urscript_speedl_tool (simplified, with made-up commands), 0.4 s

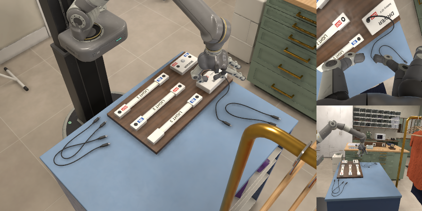R 182 958 914, 4 99 12, 99 -6 15, 22, tips 0 -24 158, 30 125 157, 0 21 160, -30 125 157. Base. Camera 1988, -3 77 63, 100 3 0

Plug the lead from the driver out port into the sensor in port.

speedl(in_tool([-0.135, 0.060, 0.046, -0.06, -0.62, -0.83]), a=5)
rq_move(219)
set_thumb([0.000, 0.000, 0.000])
set_index([0.000, 0.000, 0.000])
set_middle([0.000, 0.000, 0.000])
set_ring([0.000, 0.000, 0.000])
set_base([0.000, 0.000, 0.000])
